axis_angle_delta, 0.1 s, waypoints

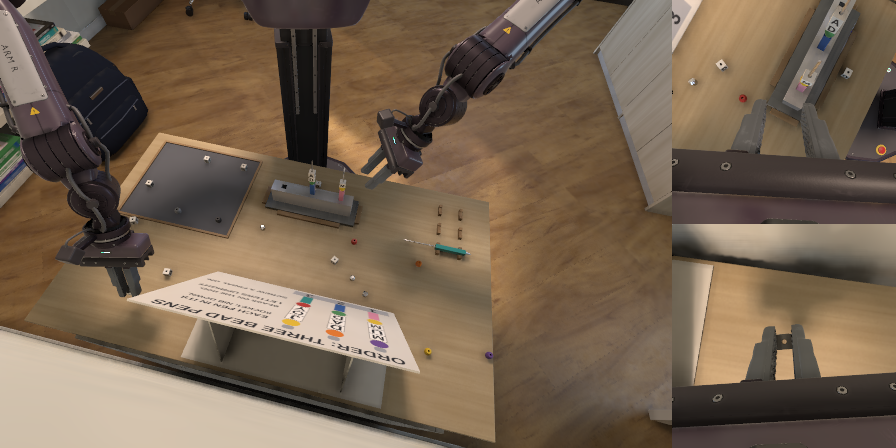R 581 -400 148, 50 -6 -87, -11 -99 1, 13. L 406 108 236, 3 -52 -85, -100 -5 -1, 32. Base. Camera 835 -52 786, -49 11 -86, 12 99 5

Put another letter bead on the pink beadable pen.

right position: -4.4 5.3 4.0; rotation: 0.02 -0.01 1.00 20.7; gripper: 0.0
left position: 2.2 2.6 2.6; rotation: -0.08 -0.01 1.00 22.6
base: 0.0 0.0 0.0
